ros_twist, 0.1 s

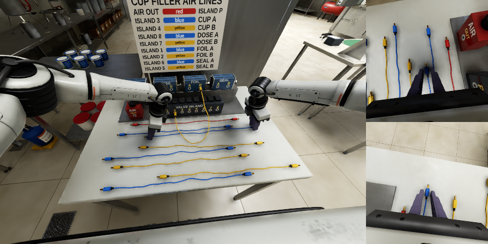R 511 -418 858, 1 -34 -94, -100 -2 0, 24. L 501 122 861, 0 34 -94, 100 0 0, 24. Base. Head -5 50. Camera 147 -7 1366, 64 -6 -77, -9 -100 0

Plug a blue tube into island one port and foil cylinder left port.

right_twist: {linear: {x: 0.000, y: 0.000, z: 0.000}, angular: {x: 0.00, y: 0.00, z: 0.00}}
right_gripper: {position: 0.024}
left_twist: {linear: {x: 0.000, y: 0.000, z: 0.000}, angular: {x: 0.00, y: 0.00, z: 0.00}}
left_gripper: {position: 0.024}
cmd_vel: {linear: {x: 0.000, y: 0.000}, angular: {z: 0.00}}
head: {pan: 0.00, tilt: 0.00}
